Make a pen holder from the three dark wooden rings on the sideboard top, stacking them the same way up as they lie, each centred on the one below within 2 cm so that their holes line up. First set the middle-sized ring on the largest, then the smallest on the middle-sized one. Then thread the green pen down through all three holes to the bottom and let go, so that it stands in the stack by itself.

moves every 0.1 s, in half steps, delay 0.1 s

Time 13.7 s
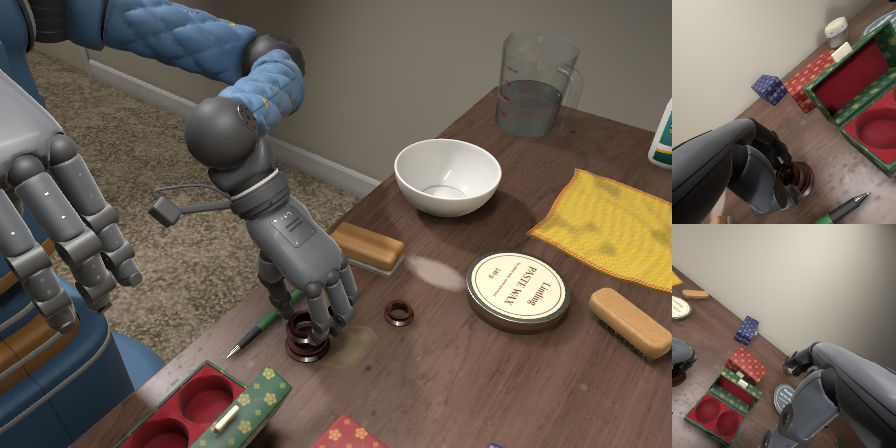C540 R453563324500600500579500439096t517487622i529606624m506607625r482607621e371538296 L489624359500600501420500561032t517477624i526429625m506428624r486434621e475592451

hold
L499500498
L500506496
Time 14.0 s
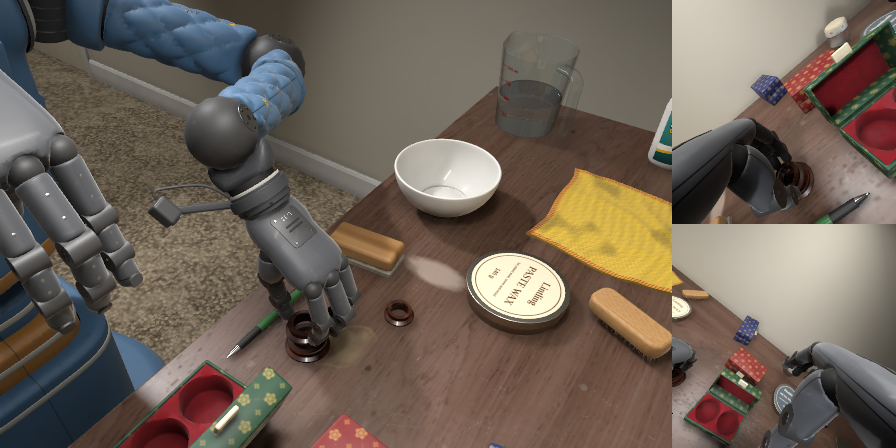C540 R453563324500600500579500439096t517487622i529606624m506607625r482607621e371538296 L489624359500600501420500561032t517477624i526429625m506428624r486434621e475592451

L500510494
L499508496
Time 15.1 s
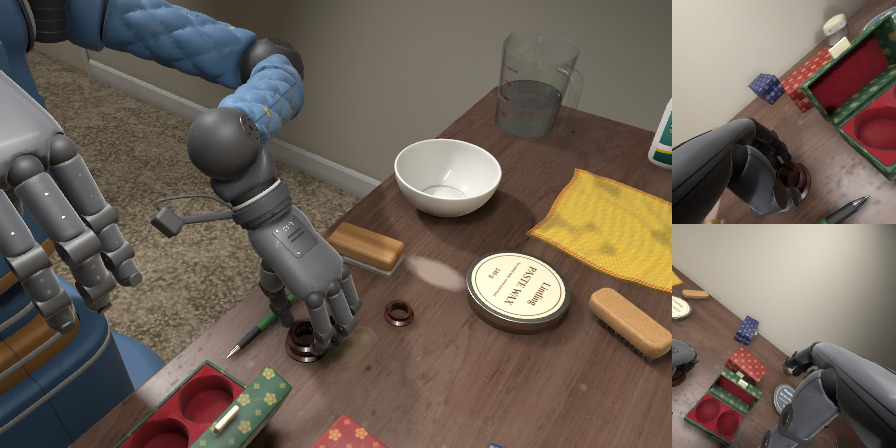C540 R453563324500600500579500439096t517487622i529606624m506607625r482607621e371538296 L489626358500600501420500561036t517479624i526427625m506426624r486432621e475593450

Lt500505500i500496500m500496500r499491500
Lm500498500r499492500
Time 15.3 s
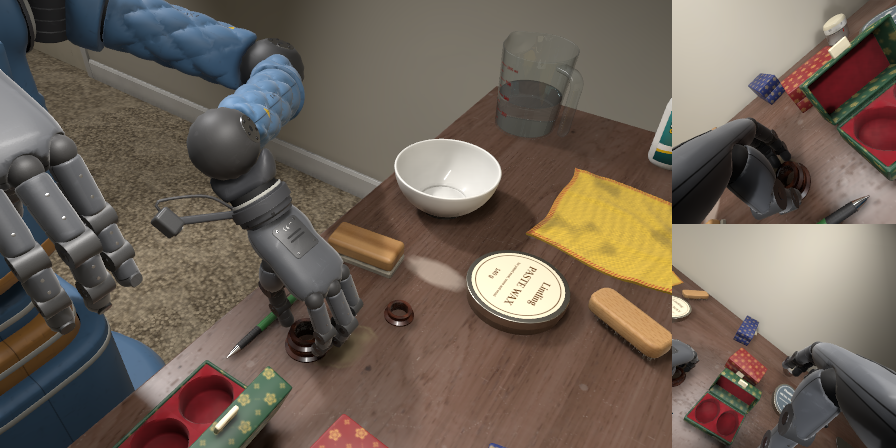C540 R453563324500600500579500439096t517487622i529606624m506607625r482607621e371538296 L489626358500600501420500561040t516481624i526425625m506424624r485429621e475593450

hold
Lt500501500
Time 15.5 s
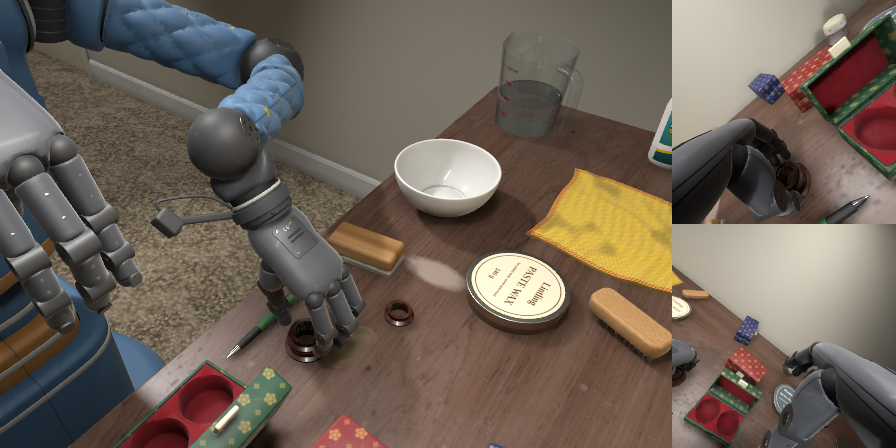C540 R453563324500600500579500439096t517487622i529606624m506607625r482607621e371538296 L489626358500600501421500561044t516484624i526423625m506423624r485424621e475593450

L501488502r500499500
L501472504
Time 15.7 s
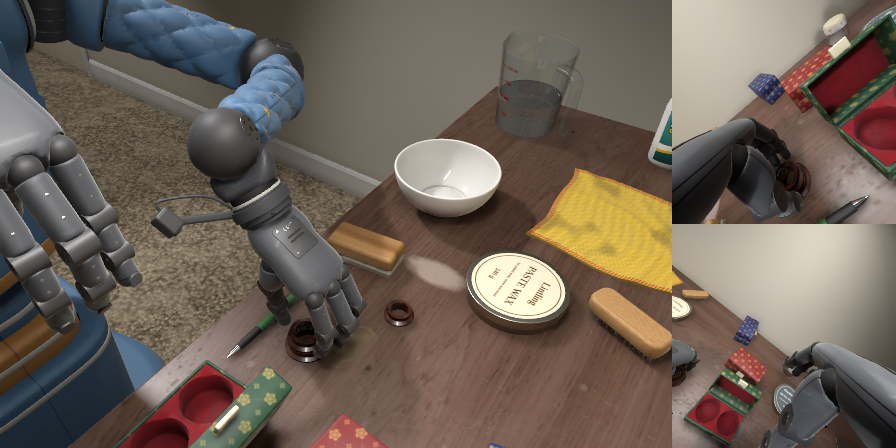C540 R453563324500600500579500439096t517487622i529606624m506607625r482607621e371538296 L490626358500600501421500561044t516484624i526423625m506423624r485423621e475593450

L516466509
L540472519
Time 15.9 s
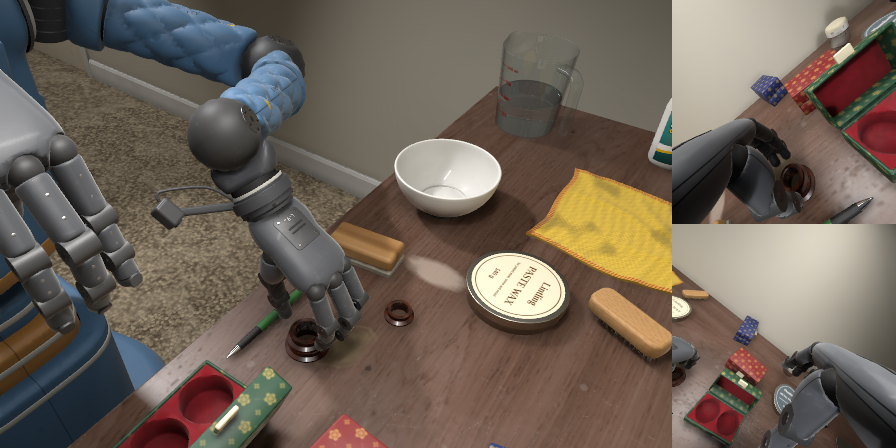C540 R453563324500600500579500439096t517487622i529606624m506607625r482607621e371538296 L491622359500600501421500561045t516484624i526423625m506423624r485423621e475591451

L561484528498500501500
L574492533
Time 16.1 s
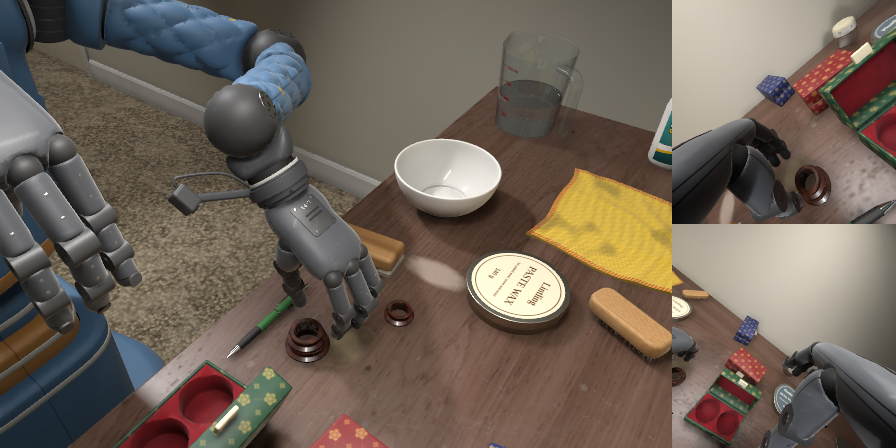C540 R453563324500600500579500439096t517487622i529606624m506607625r482607621e371538296 L498620362500600500421500561045t516484624i526423625m506423624r485423621e476590454

L576496534
L572496534
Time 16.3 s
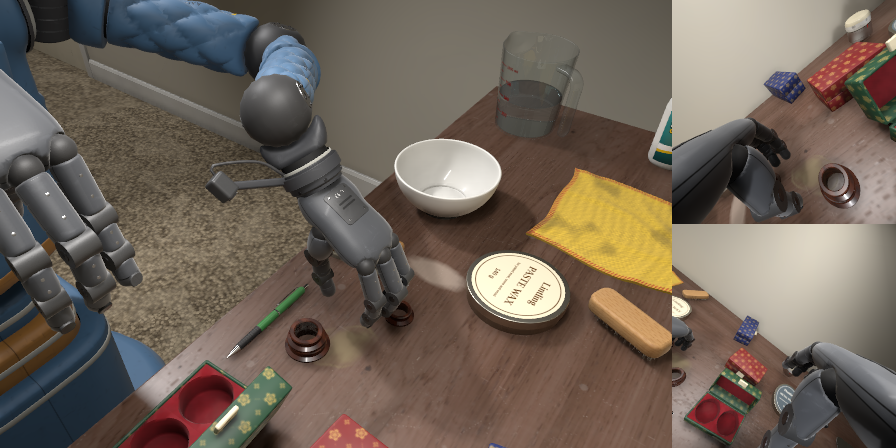C540 R453563324500600500579500439096t517487622i529606624m506607625r482607621e371538296 L507620365500600500421500561045t516484624i526423625m506423624r485423621e476589457

L556504527e501490514
L538514519
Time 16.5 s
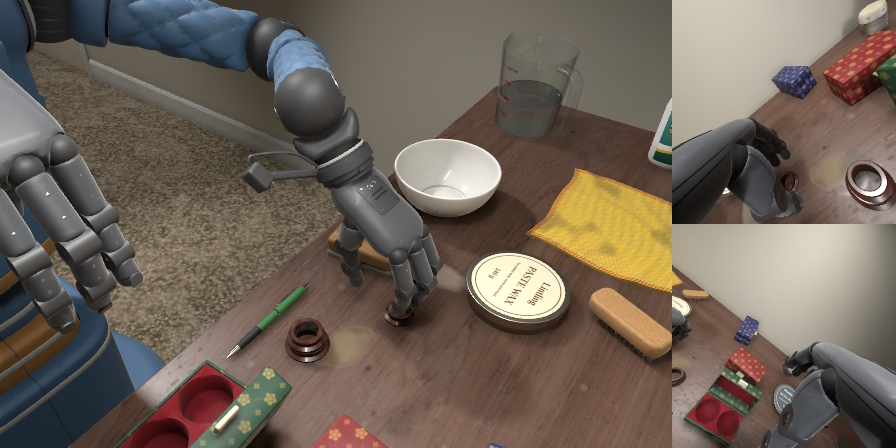C540 R453563324500600500579500439096t517487622i529606624m506607625r482607621e371538296 L513621369499600500421500561045t516484624i526423625m506423624r485423621e476588459

L521514509
hold
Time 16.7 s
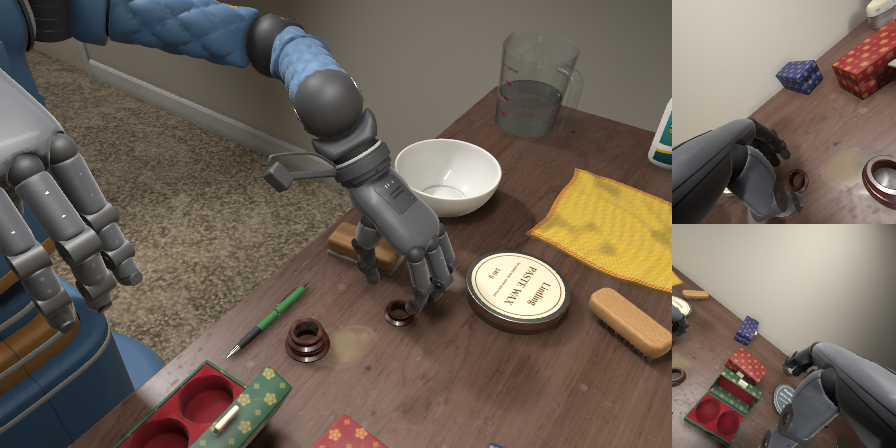C540 R453563324500600500579500439096t517487622i529606624m506607625r482607621e371537296 L516623370500600500421500561045t516484624i526423625m506423624r485423621e476588460

L498498501
hold
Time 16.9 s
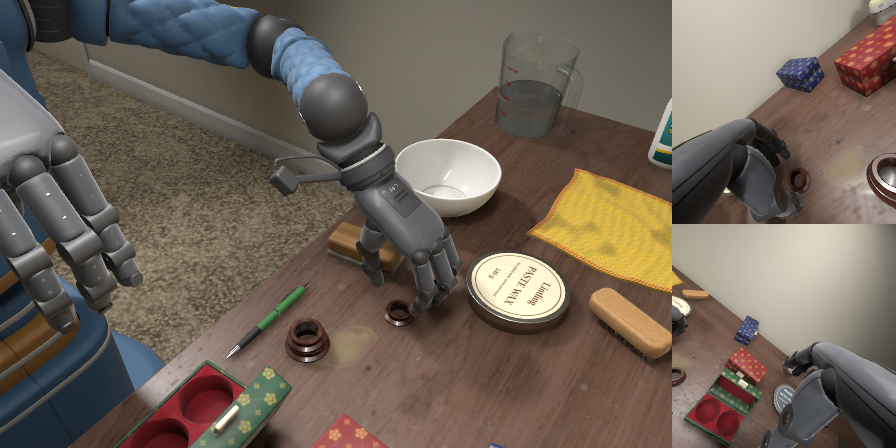C540 R453563324500600500579500439096t517487622i529606624m506607625r482607621e371538296 L516623370500600500421500561045t516484624i526423625m506423624r485423621e476588460

hold
L497512499
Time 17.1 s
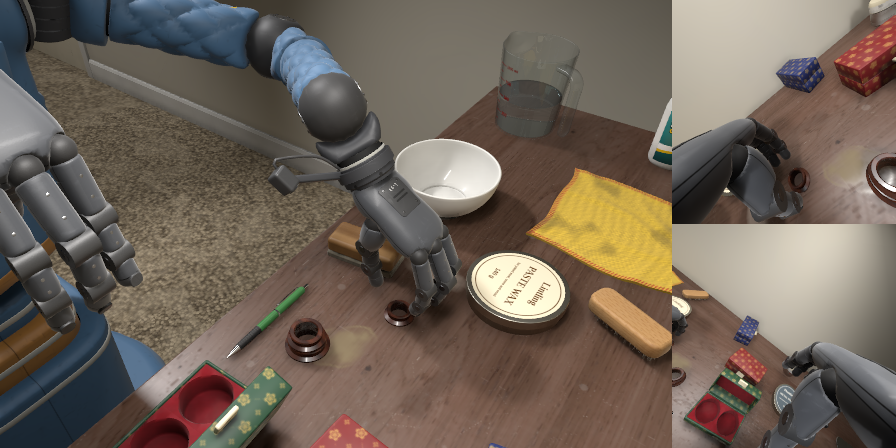C540 R453563324500600500579500439096t517487622i529606624m506607625r482607621e371537296 L516623370500600500421500561045t516484624i526423625m506423624r485423621e476588460

L497526499
L496530500
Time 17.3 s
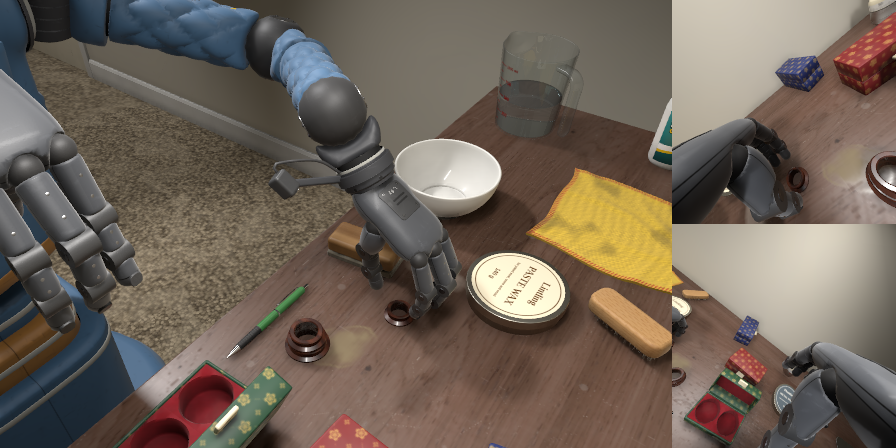C540 R453563324500600500579500439096t517487622i529606624m506607625r482607621e371537296 L516626370500600500421500561045t516484624i526423625m506423624r485423621e476589460

L496522500
L497510499
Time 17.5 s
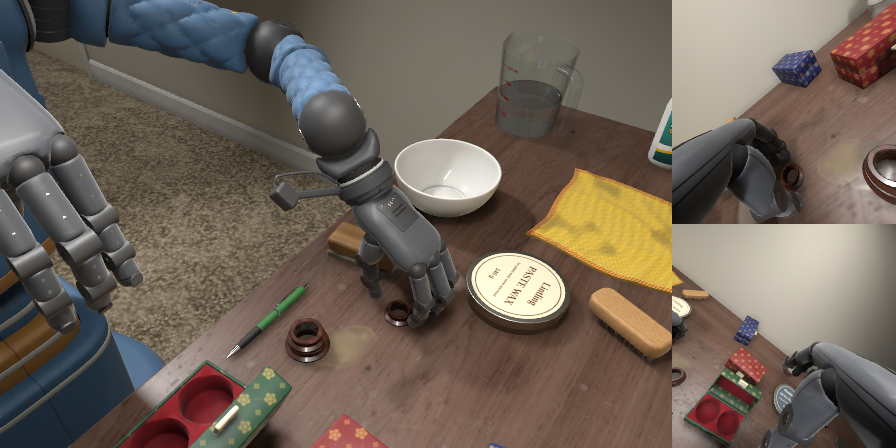C540 R453563324500600500579500439096t517487622i529606624m506607625r482607621e371538296 L516629370500600500421500561045t516484624i526423625m506423624r485423621e475591460

hold
hold
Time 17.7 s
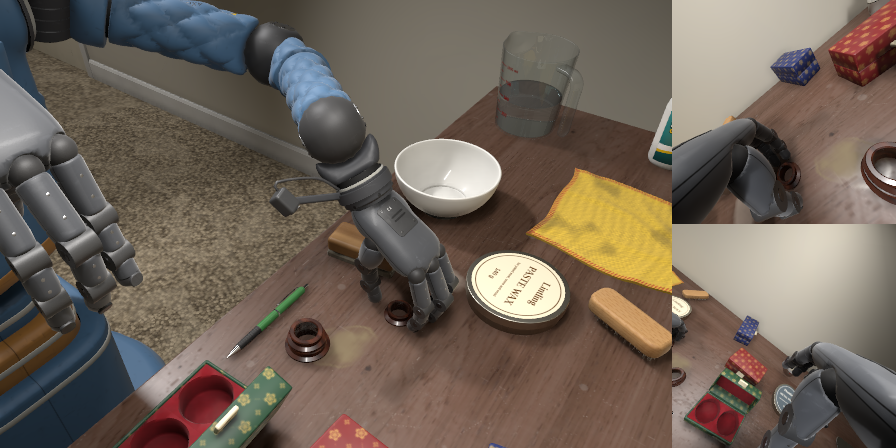C540 R453563324500600500579500439096t517487622i529606624m506607625r482607621e371537296 L516630369500600500421500561044t516484624i526423625m506423624r485423621e475591460

Lt500496500i500503500m500502500r500503500
Lt500491500i499508500m500508500r501509500
Lt500487500i499512500m500511500r501512500
Li499511500m500511500r501507500
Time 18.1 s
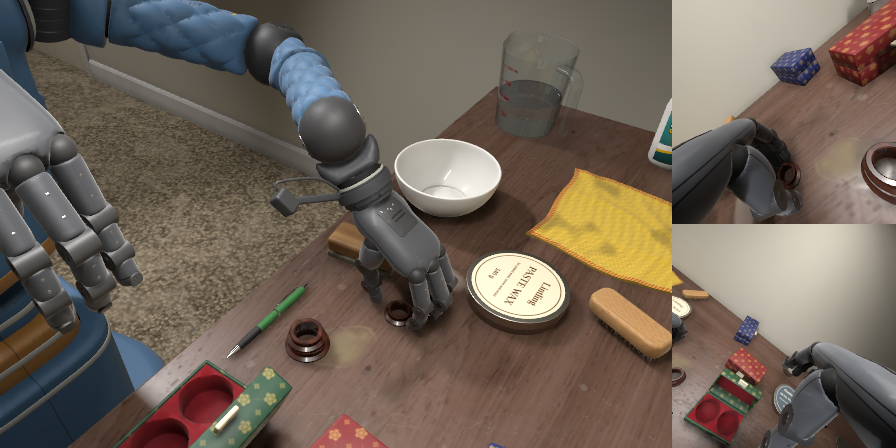C540 R453563324500600500579500439096t517487622i529606624m506607625r482607621e371537296 L516630369500600500421500561034t516479624i526428625m506427624r485428621e475591460

Lt501496499i500503499m500501500r500505500
Lt501493498i500503499m500500499r500503500
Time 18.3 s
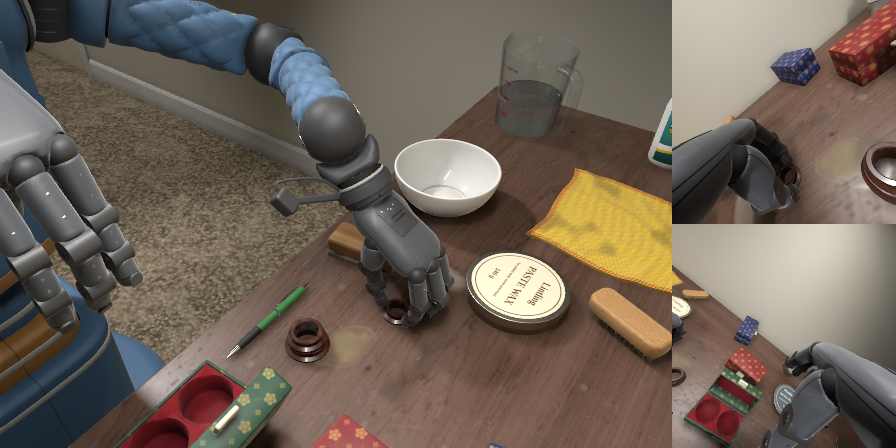C540 R453563324500600500579500439096t517487622i529606624m506607625r482607621e371537296 L516630369500600500421500561025t516475624i525433625m506433625r486433621e475591460

Lt502489497i500504498
Lt501491498m500502499
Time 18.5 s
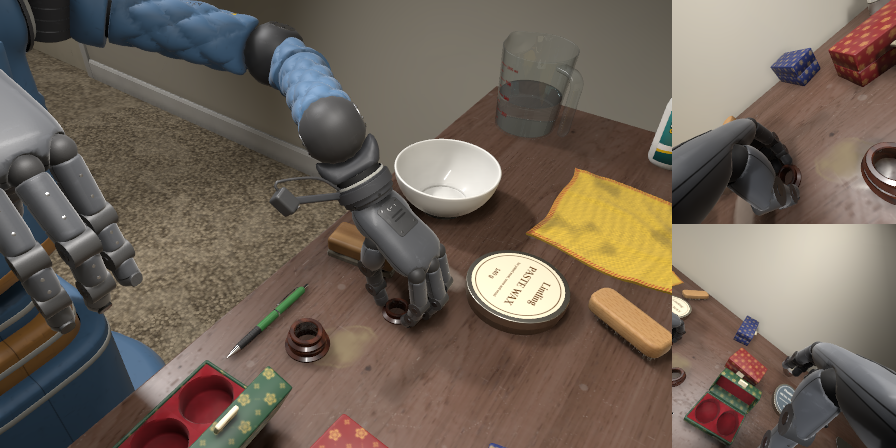C540 R453563324500600500579500439096t517487622i529606624m506607625r482607621e371537296 L516630369500600500421500561025t517473623i525432625m506431624r486435621e475591460

Lt501491498i500506499m500504499r500501500
Lr500501500
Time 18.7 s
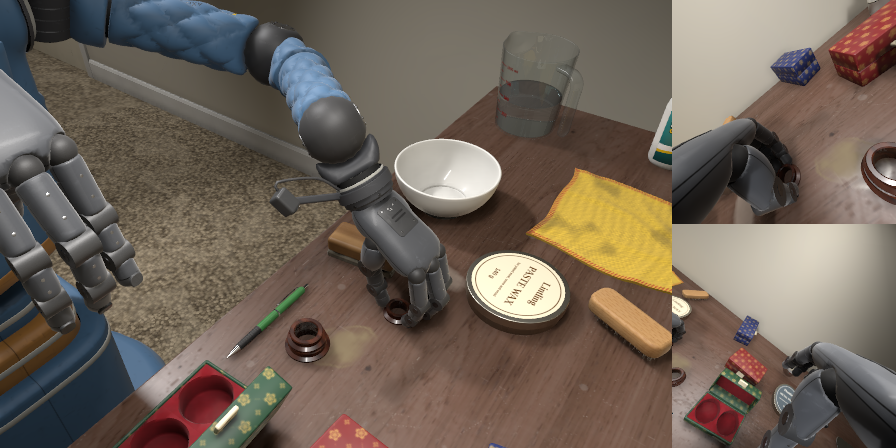C540 R453563324500600500579500439096t517487622i529606624m506607625r482607621e371537296 L516630369500600500421500561024t517472623i525432624m506431624r486436621e475591460

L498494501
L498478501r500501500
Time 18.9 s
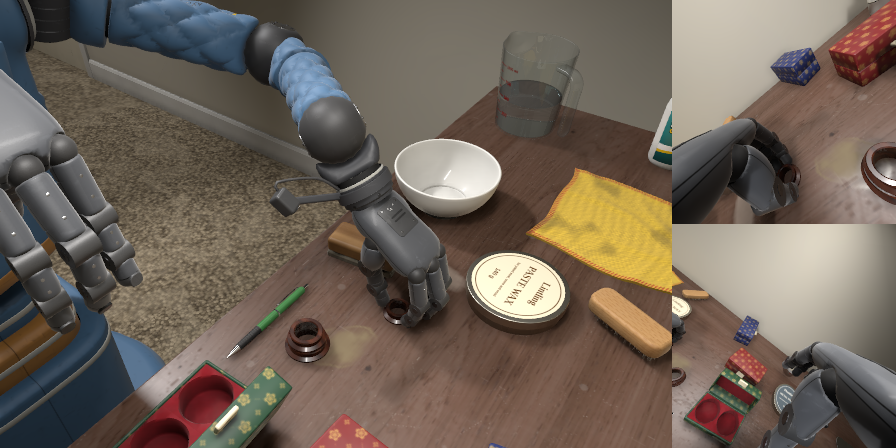C540 R453563324500600500579500439096t517487622i529606624m506607625r482607621e371537296 L516630369500600500421500561024t516472623i525433625m506432624r486437621e475591460

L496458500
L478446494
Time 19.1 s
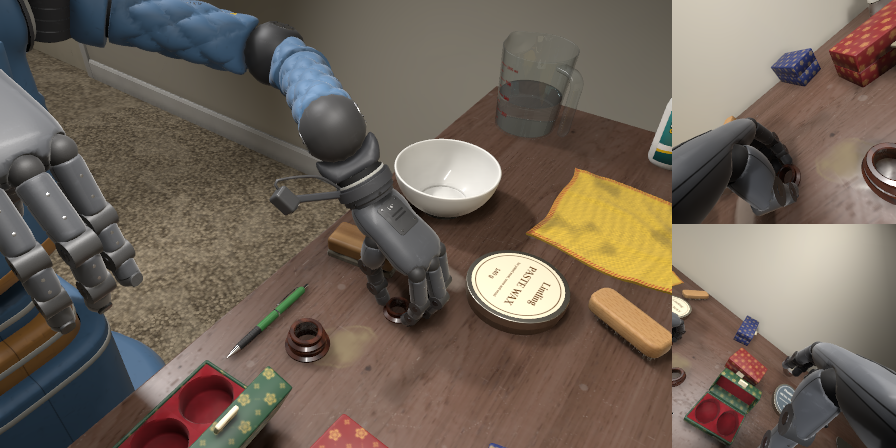C540 R453563324500600500579500439096t517487622i529606624m506607625r482607621e371537296 L516627370500600500420500561020t517470623i525434624m506433624r486437621e476589460

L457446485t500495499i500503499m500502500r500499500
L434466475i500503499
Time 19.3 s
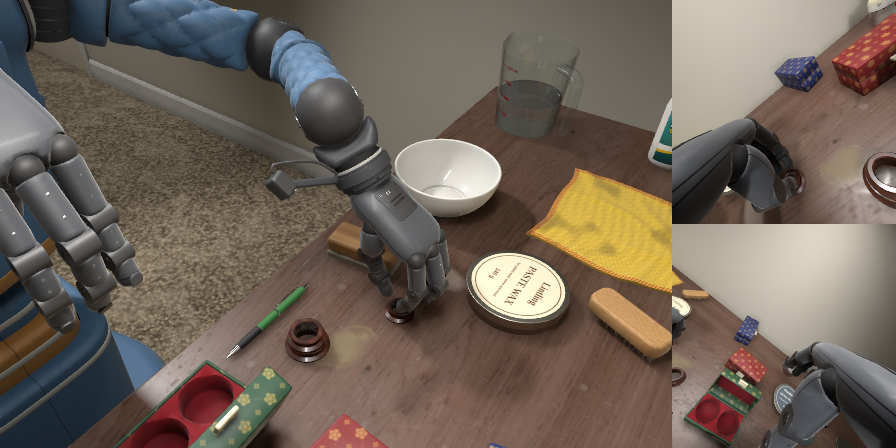C540 R453563324500600500579500439096t517487622i529606624m506607625r482607621e371537296 L513621369500600500420500561012t518464621i525438624m506435623r486438621e476588459

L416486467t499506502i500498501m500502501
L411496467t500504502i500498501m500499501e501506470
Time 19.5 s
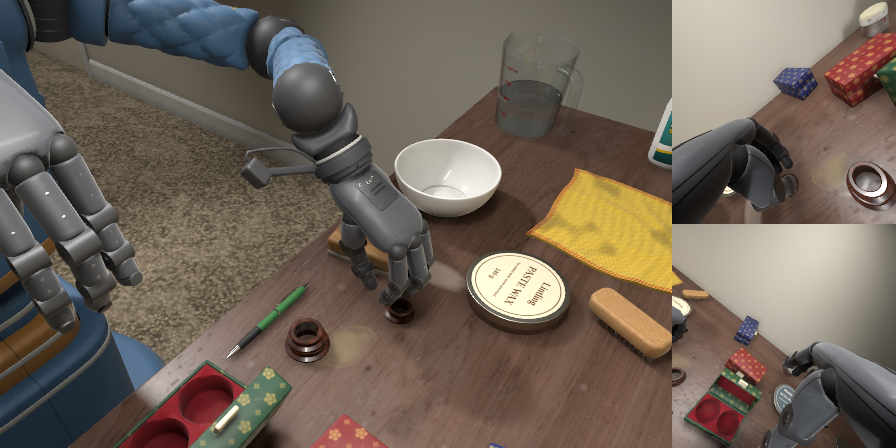C540 R453563324500600500579500439096t517487622i529606624m506607625r482607621e371537296 L506619365500600500421500561009t517463621i525440623m506436623r486437621e476589456

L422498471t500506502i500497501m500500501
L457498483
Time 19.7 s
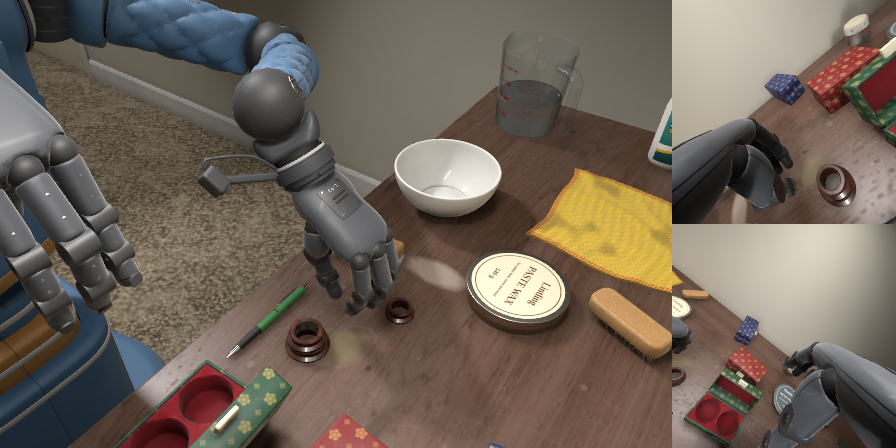C540 R453563324500600500579500439096t517487622i529606624m506607625r482607621e371538296 L496619362500600500421500561014t517467623i525437624m506436624r486437621e476589453

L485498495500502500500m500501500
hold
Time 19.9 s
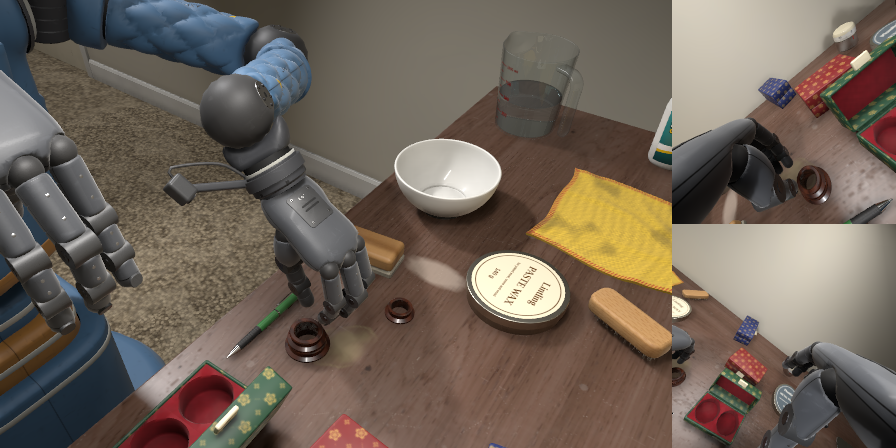C540 R453563324500600500579500439096t517487622i529606624m506607625r482607621e371538296 L493619360500600500420500561016t517469624i525437624m506436625r486437621e476589453

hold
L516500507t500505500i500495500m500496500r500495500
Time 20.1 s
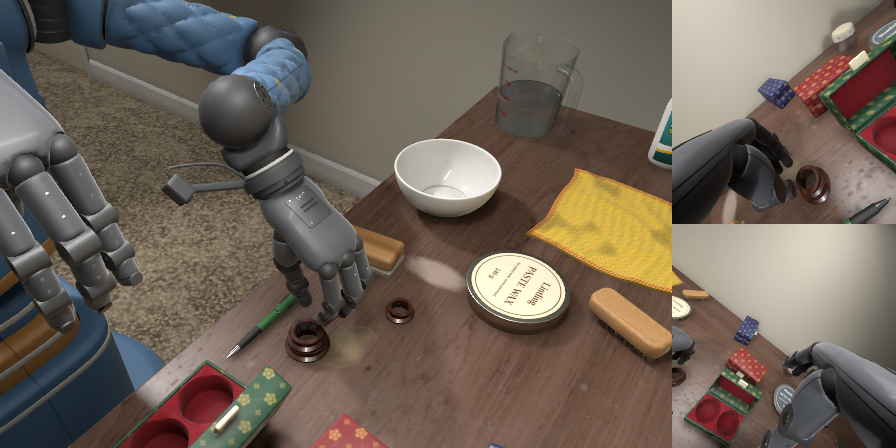C540 R453563324500600500579500439096t517487622i529606624m506607625r482607621e371538296 L493619361500600500421500561017t517470624i525436624m506436624r486437621e476589453

L535504516t500511500i501490500m500490500r499491500
L553508524t500513500i501488500m500487500r499488500
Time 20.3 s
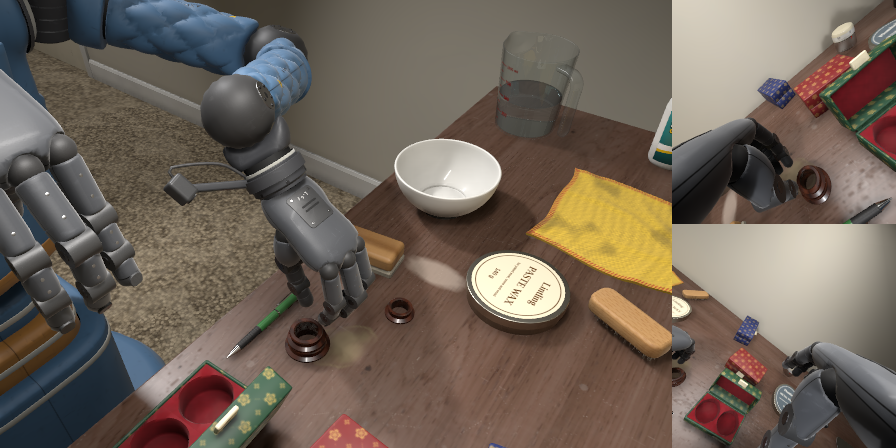C540 R453563324500600500579500439096t517487622i529606624m506607625r482607621e371538296 L496619361500600500421500561021t517472624i525434624m506434624r486434621e476589454

L564510530m500491500r499491500
L568510531
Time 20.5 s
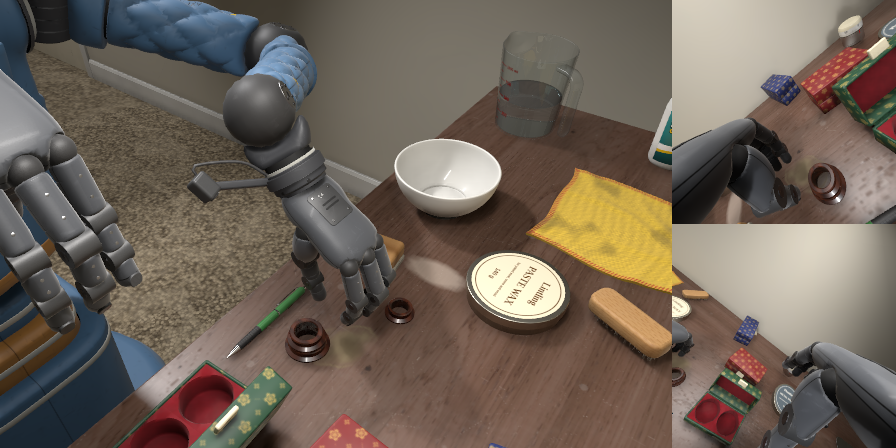C540 R453563324500600500579500439096t517487622i529606624m506607625r482607621e371538296 L502621364500600500421500561038t517480624i526426624m506425624r485426621e476589457

L563508529500498500500
L552506522
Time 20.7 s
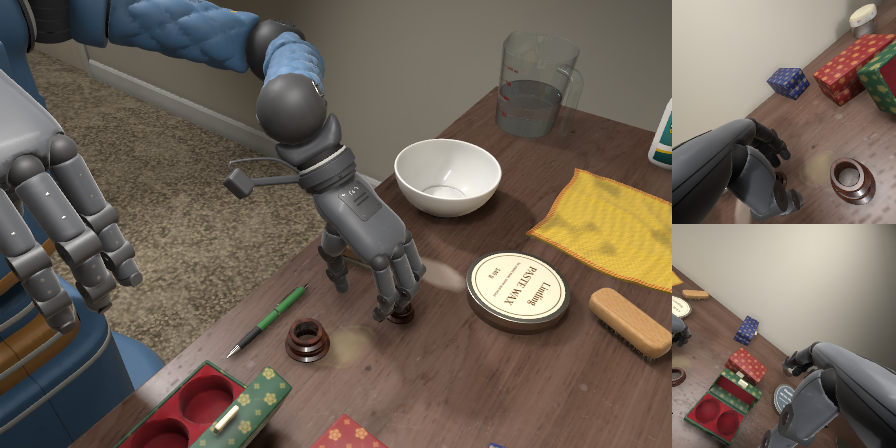C540 R453563324500600500579500439096t517487622i529606624m506607625r482607621e371538296 L510622368500600500421500561043t517483624i526424624m506423624r485423621e476589459

L537504517
L519502510
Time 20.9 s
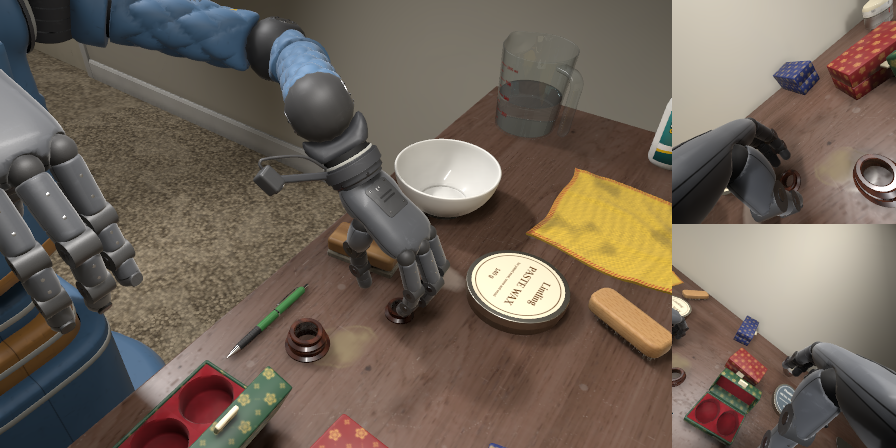C540 R453563324500600500579500439096t517487622i529606624m506607625r482607621e371538296 L515623370500600500421500561043t517483624i526424624m506423624r485423621e476589460

hold
hold
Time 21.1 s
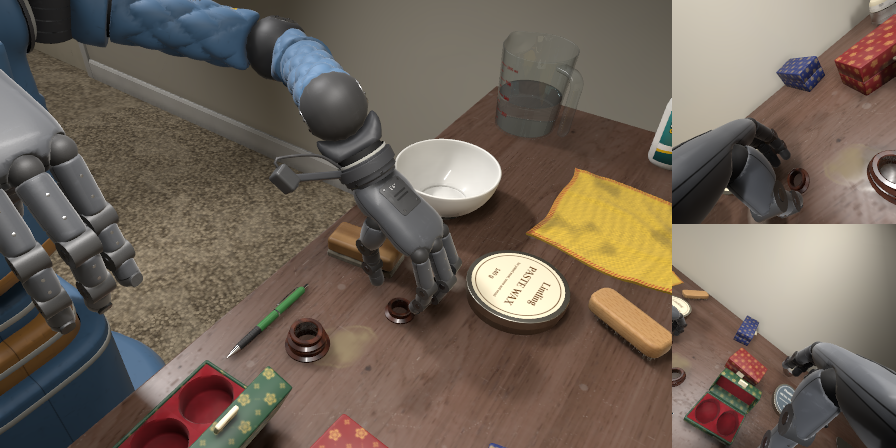C540 R453563324500600500579500439096t517487622i529606624m506607625r482607621e371538296 L517624371500600500421500561043t517483624i526424624m506423624r485423621e476589460

hold
hold
hold
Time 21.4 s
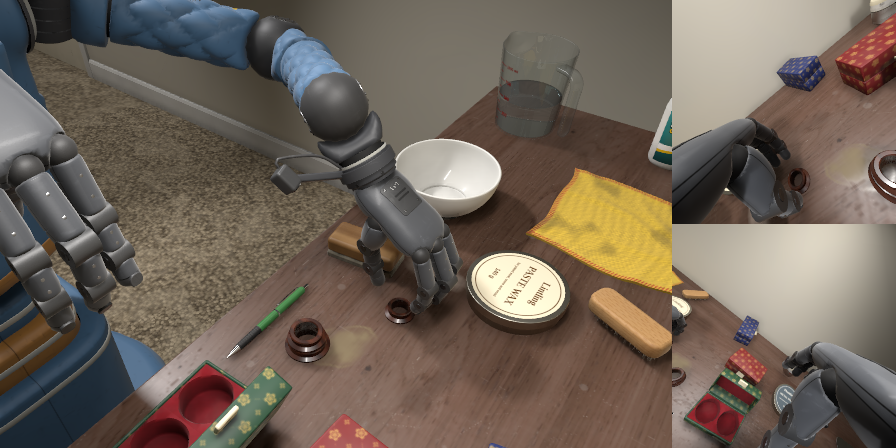C540 R453563324500600500579500439096t517487622i529606624m506607625r482607621e371538296 L517624371500600500420500561043t517483624i526424624m506423624r485423621e476589460

L496496500
hold
hold
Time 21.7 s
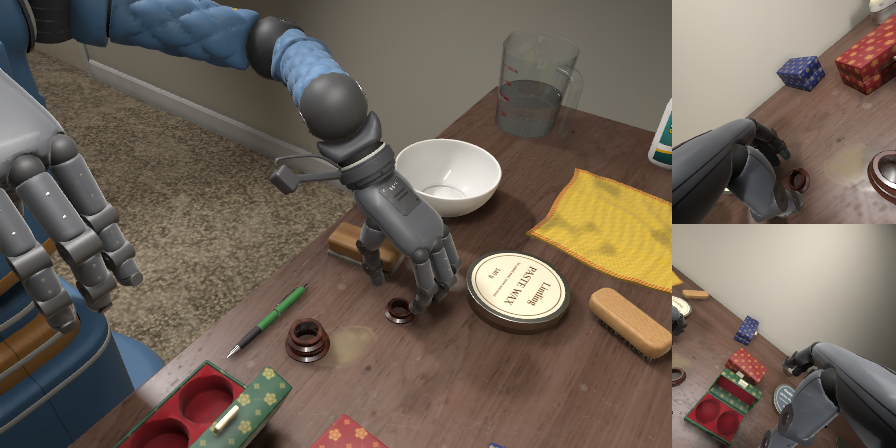C540 R453563324500600500579500439096t517487622i529606624m506607625r482607621e371538296 L517624370500600500421500561043t517483624i526424624m506423624r485423621e476589460

hold
L498512501
L500526500
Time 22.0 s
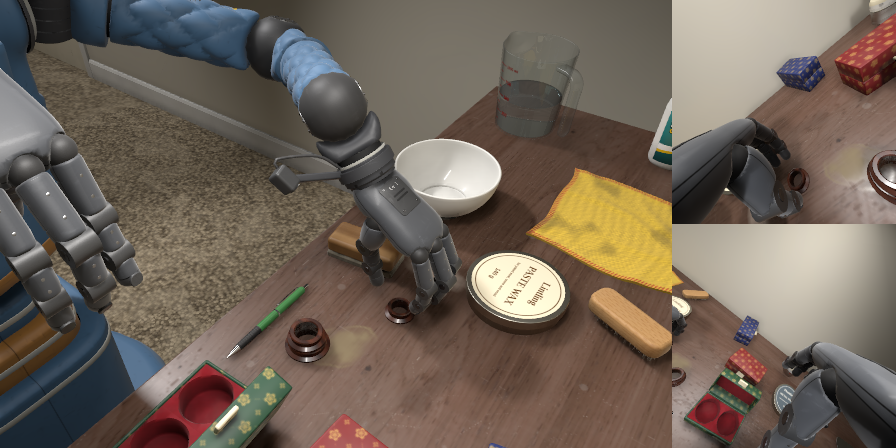C540 R453563324500600500579500439096t517487622i529606624m506607625r482607621e371538296 L517624370500600500421500561043t517483624i526424624m506423624r485423621e476589461

L497530499
L497520499
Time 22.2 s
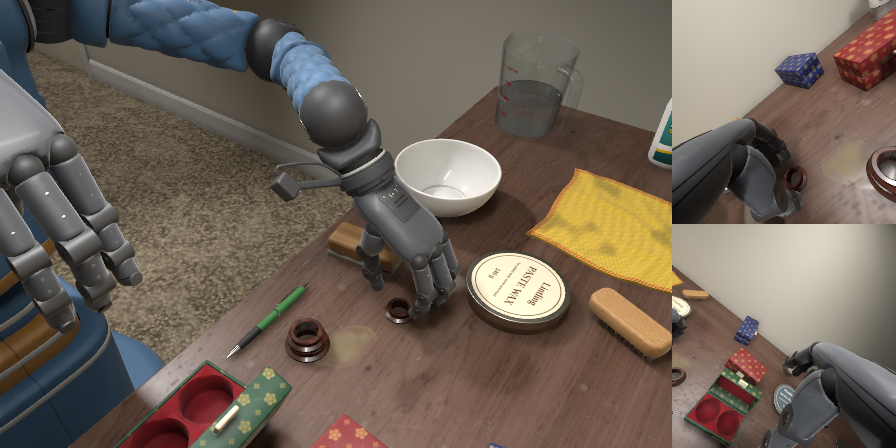C540 R453563324500600500579500439096t517487622i529606624m506607625r482607621e371538296 L517628370500600500420500561043t517483624i526424624m506423624r485423621e475591461

L498510501
hold
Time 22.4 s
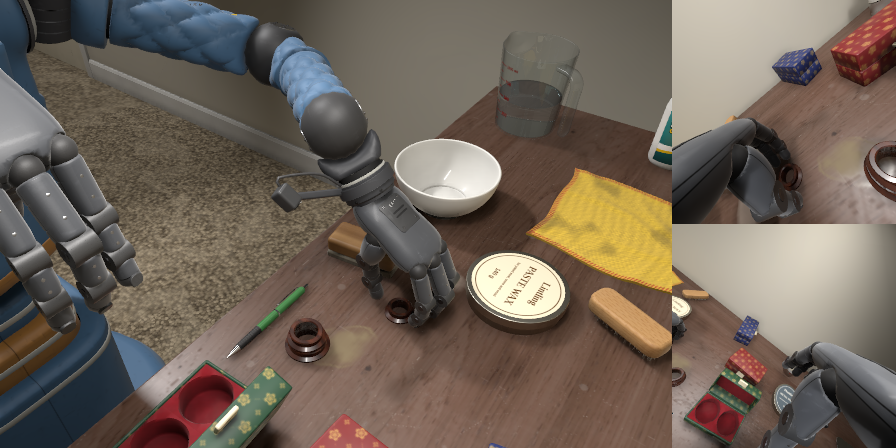C540 R453563324500600500579500439096t517487622i529606624m506607625r482607621e371538296 L517630370500600500420500561043t517483624i526424624m506423624r485423621e475591461

hold
hold
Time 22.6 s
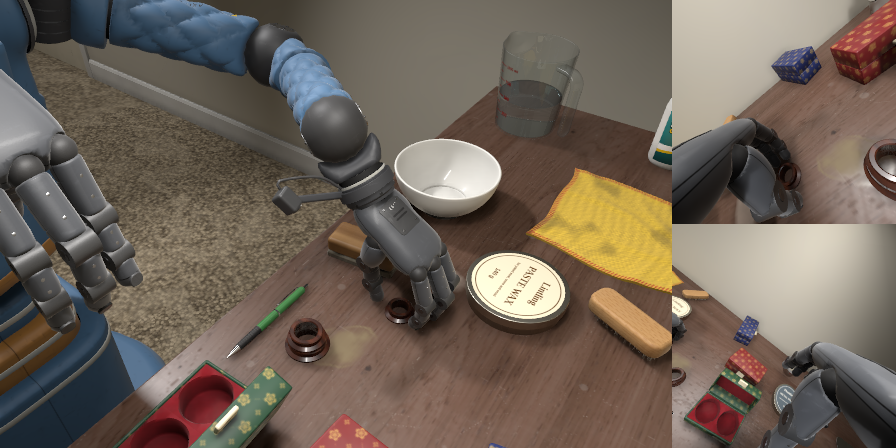C540 R453563324500600500579500439096t517487622i529606624m506607625r482607621e371538296 L517630370500600500420500561043t517483624i526424624m506423624r485423621e475591461

hold
hold
L498496501
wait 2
L498496501t500493500i500505500m500505500r501506500
Lt500487500i499510500m500511500r501512500
Li499511500m500512500r501512500
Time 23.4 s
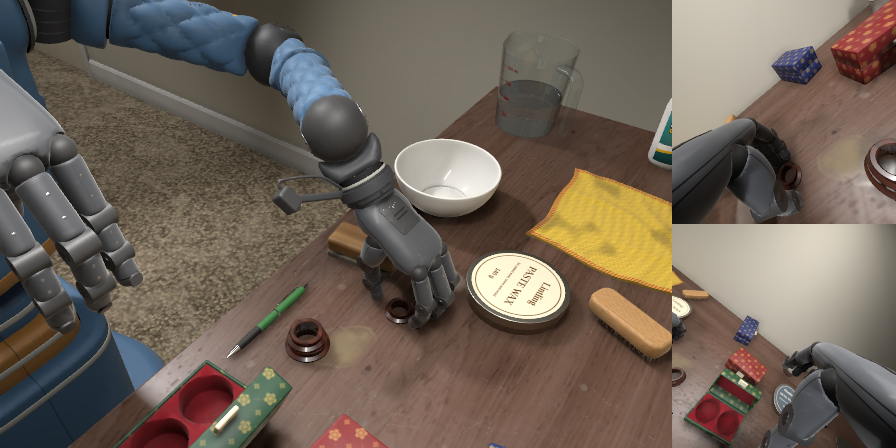C540 R453563324500600500579500439096t517487622i529606624m506607625r482607621e371538296 L517630370500600500420500561038t517480624i526426624m506426625r485426621e475591461

Lt500498500i500501500m500501500r500504500
Lt500496498i500501499m500499499r500502500
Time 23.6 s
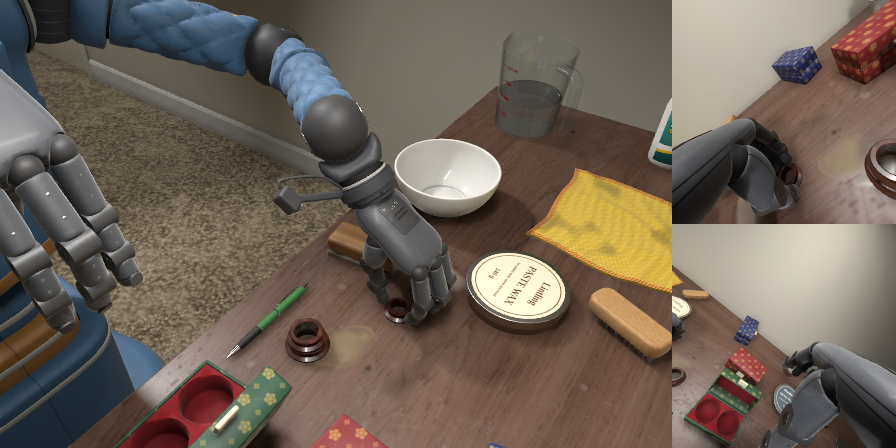C540 R453563324500600500579500439096t517487622i529606624m506607625r482607621e371538296 L517630370500600500420500561025t517474624i525432625m506433625r486435621e475591461

Lt501491497i500503499m500499499
Lt501492498
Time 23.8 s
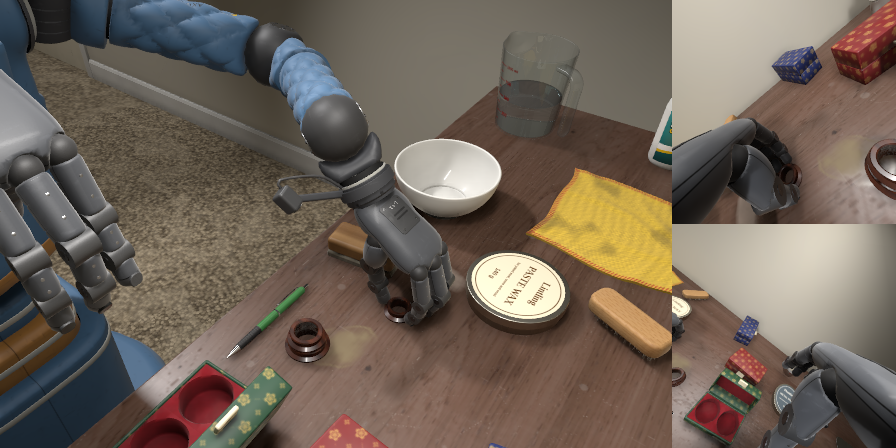C540 R453563324500600500579500439096t517487622i529606624m506607625r482607621e371538296 L517630370500600500420500561026t517473623i526431624m506431624r486434621e475591461

Lt501496500
Lm500502500
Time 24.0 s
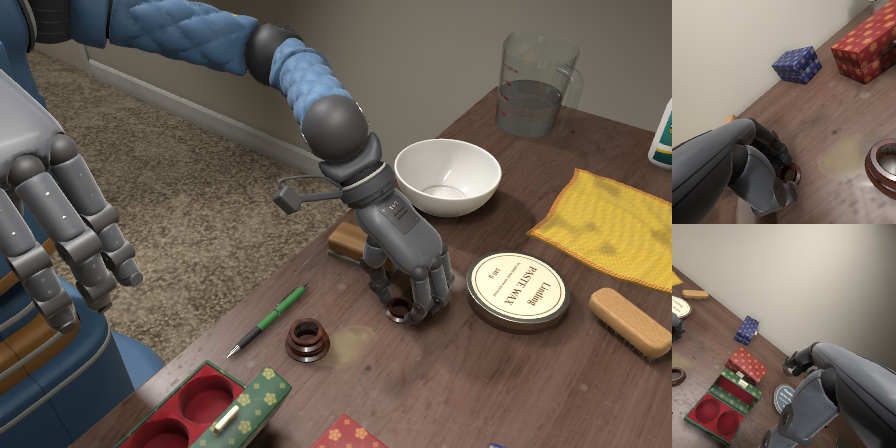C540 R453563324500600500579500439096t517487622i529606624m506607625r482607621e371538296 L517630370500600500420500561024t517472623i526431624m506431624r486435621e475591461

Li500504499r500501500
Lt500495499m500503500
